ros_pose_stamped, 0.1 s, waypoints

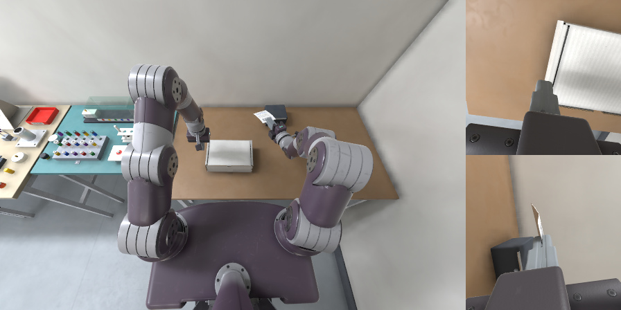R 603 -211 151, 93 32 -18, 17 6 98, 0. L 462 132 139, 0 0 -100, -5 -100 0, 0. Base. Camera 9 -3 849, 49 -2 -87, -3 -100 0
right_pose: {position: {x: 0.6027, y: -0.2110, z: 0.1514}, orientation: {x: 0.445, y: 0.625, z: 0.523, w: 0.371}}
right_gripper: {position: 0.0002}
left_pose: {position: {x: 0.4624, y: 0.1316, z: 0.1386}, orientation: {x: -1.000, y: 0.025, z: 0.002, w: 0.000}}
left_gripper: {position: 0.0000}
base: {forward: 0.0000, left: 0.0000, turn_left: 0.000}

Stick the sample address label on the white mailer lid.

right_pose: {position: {x: 0.5520, y: -0.1069, z: 0.1493}, orientation: {x: 0.240, y: 0.728, z: 0.612, w: 0.195}}
right_gripper: {position: 0.0000}
left_pose: {position: {x: 0.4625, y: 0.1310, z: 0.1385}, orientation: {x: -1.000, y: 0.025, z: 0.001, w: -0.001}}
base: {forward: 0.0000, left: 0.0001, turn_left: 0.000}
